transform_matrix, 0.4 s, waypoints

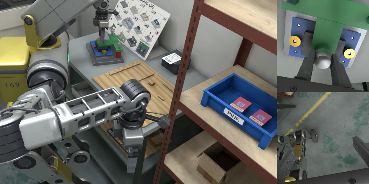R 275 -377 316, 0 0 -100, 0 -100 0, 110. L 273 588 117, 0 1 -100, 17 -99 -1, 29. Base. Camera 153 -895 985, 19 74 -65, 98 -16 10
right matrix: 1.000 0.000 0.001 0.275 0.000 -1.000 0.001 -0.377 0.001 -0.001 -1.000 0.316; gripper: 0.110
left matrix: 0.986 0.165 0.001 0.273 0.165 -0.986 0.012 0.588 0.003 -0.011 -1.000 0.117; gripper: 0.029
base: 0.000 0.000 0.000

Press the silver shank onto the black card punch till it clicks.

right matrix: 1.000 0.000 0.000 0.275 0.000 -1.000 0.000 -0.375 0.000 0.000 -1.000 0.316
left matrix: 0.986 0.164 -0.002 0.273 0.164 -0.986 0.009 0.587 0.000 -0.009 -1.000 0.101; gripper: 0.000
